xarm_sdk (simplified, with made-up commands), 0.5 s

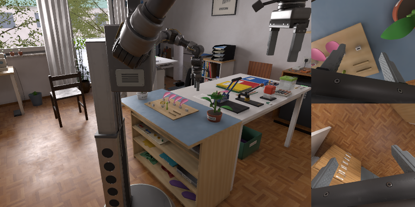R 531 -344 590, 0 0 -100, 0 100 0, 110. L 428 524 209, 4 0 -100, 8 -100 0, 70. Base. Camera 196 -957 681, -6 92 -38, 100 5 -2
right.set_servo_cartesian([531.4, -344.3, 590.3, 180.0, -0.1, 179.9])
right.set_gripper_position(850)
left.set_servo_cartesian([428.0, 524.4, 209.3, 179.8, -2.3, 4.9])
left.set_gripper_position(541)
base.move(0.0, 0.0, 0.0)

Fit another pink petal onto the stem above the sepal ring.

right.set_servo_cartesian([531.3, -344.3, 590.3, 180.0, 0.0, 180.0])
left.set_servo_cartesian([358.2, 608.6, 143.8, 179.8, -0.3, 35.9])
